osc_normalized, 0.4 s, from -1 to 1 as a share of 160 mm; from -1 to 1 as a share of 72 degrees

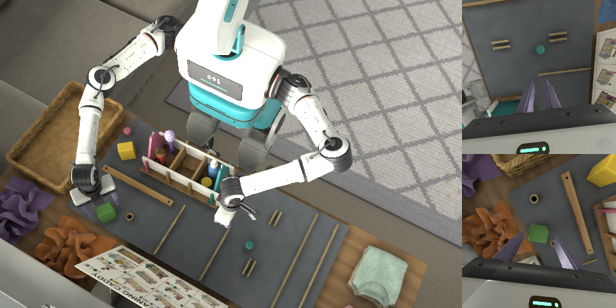R 623 -154 106, 0 0 -100, -84 54 0, 81. L 461 239 128, 0 0 -100, 100 3 0, 24. Base. Camera 904 443 1583, -40 -20 -89, -49 87 3

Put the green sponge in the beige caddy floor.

[0.005, -0.002, -0.118, 0.000, 0.000, 0.000, -0.27, 0.000, 0.000, 0.000, 0.000, 0.000, 0.000, 0.63, 0.000, 0.000, 0.000]
